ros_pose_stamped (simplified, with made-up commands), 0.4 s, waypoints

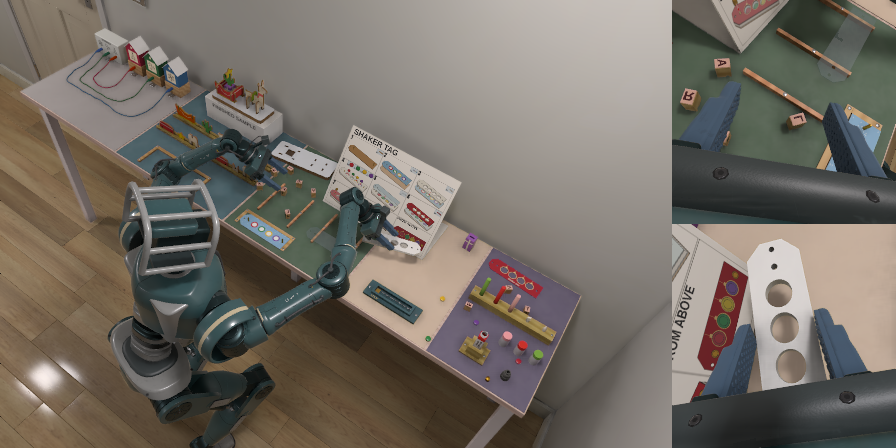R 668 -216 96, 41 -61 -68, -83 -55 0, 50. L 507 179 145, 48 -63 -62, -79 -61 0, 70. Base. Camera -270 -874 1518, 45 44 -77, 76 -64 8
right_pose: {position: {x: 0.6681, y: -0.2163, z: 0.0956}, orientation: {x: 0.807, y: -0.435, z: 0.353, w: 0.188}}
right_gripper: {position: 0.0498}
left_pose: {position: {x: 0.5073, y: 0.1789, z: 0.1445}, orientation: {x: 0.806, y: -0.397, z: 0.393, w: 0.194}}
left_gripper: {position: 0.0696}
base: {forward: 0.0000, left: 0.0000, turn_left: 0.000}

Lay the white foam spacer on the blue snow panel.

right_pose: {position: {x: 0.6476, y: -0.1747, z: 0.1460}, orientation: {x: 0.875, y: -0.275, z: 0.380, w: 0.117}}
right_gripper: {position: 0.0492}
left_pose: {position: {x: 0.5363, y: 0.1734, z: 0.1848}, orientation: {x: 0.829, y: -0.318, z: 0.430, w: 0.165}}
base: {forward: 0.0000, left: -0.0001, turn_left: 0.000}
